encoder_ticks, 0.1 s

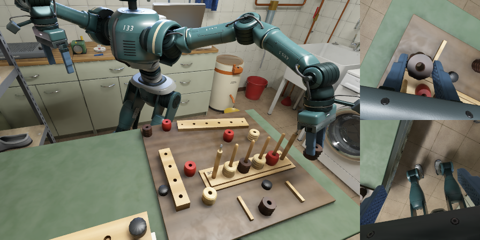R joints 115 10 -89 85 -66 97 -103, 416 21 268, 0 0 -100, 0 -100 0, 110. L joints 42 116 -71 60 -65 57 15, 152 845 158, 13 35 -93, 93 -36 0, 38. Torso joints 378. Base. Camera 706 734 544, -66 -44 -61, -58 81 4
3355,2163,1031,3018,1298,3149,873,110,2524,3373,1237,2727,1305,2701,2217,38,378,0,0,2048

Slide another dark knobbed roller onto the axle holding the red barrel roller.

3355,2163,1031,3018,1298,3149,873,110,2503,3456,1285,2829,1305,2730,2266,29,378,0,0,2048
